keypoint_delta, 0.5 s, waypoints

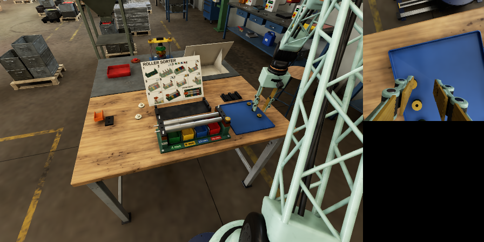R 486 634 755, -1 100 -1, -99 -1 11, 46. Base. Head -15 45. Camera 738, 0 71 71, 100 0 0

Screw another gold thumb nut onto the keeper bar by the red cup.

R530534516504499519504501489 B500500500 E500500
